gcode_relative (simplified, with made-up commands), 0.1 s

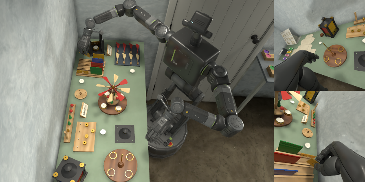R 376 -609 174, 0 0 -100, 92 40 0, 0, tips 15 40 125, 22 53 126, 4 54 124, -13 52 122, -28 50 109. L 485 203 286, 0 0 -100, -100 0 0, 96, tips 15 12 123, 21 -106 124, 4 -106 125, -13 -107 122, -28 -104 102. Base. Camera 1057 492 1521, -45 -37 -81, -73 67 10

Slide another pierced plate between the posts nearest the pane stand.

T1 G91 G1 X-3.6 Y-2.4 Z3.6 A0.0 B0.1 C-4.1 S0.0
